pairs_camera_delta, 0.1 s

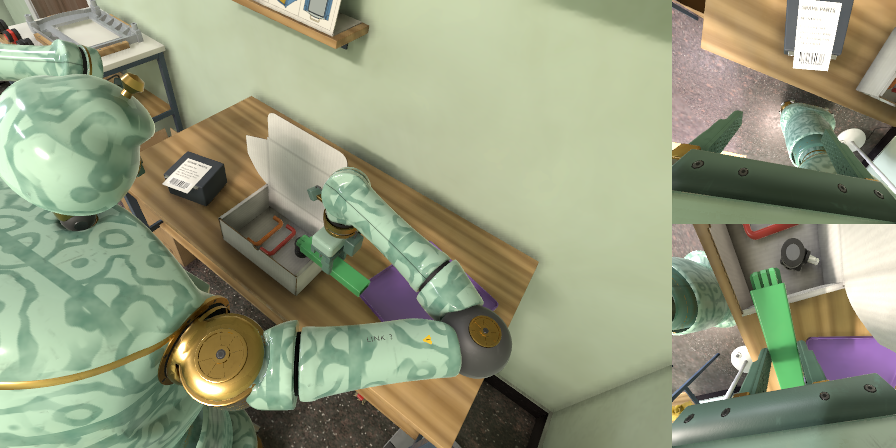R -4 78 761, -11 62 77, 63 -56 54, 37. L -477 -142 791, -11 63 77, 87 44 -24, 110. Base. Camera 779, 11 -63 -77

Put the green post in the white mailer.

R: position x=-50 y=-25 z=+14 rotation rx=-0.2 ry=-1.1 rz=-1.7 grip=-10 | L: position x=+0 y=+0 z=+0 rotation rx=+0.0 ry=+0.1 rz=-0.1 | base forward=+0 left=+0 turn_left=+0.0
